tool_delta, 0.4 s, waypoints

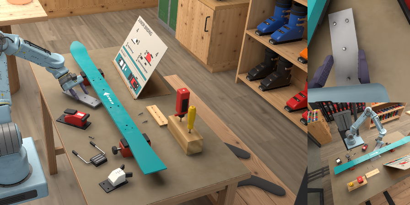R -314 1042 1617, 58 71 -40, -56 0 -83, 55. Base. Camera 1069, 3 55 84, 100 -5 0

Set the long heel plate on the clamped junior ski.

R516533456500500500491 B500500500
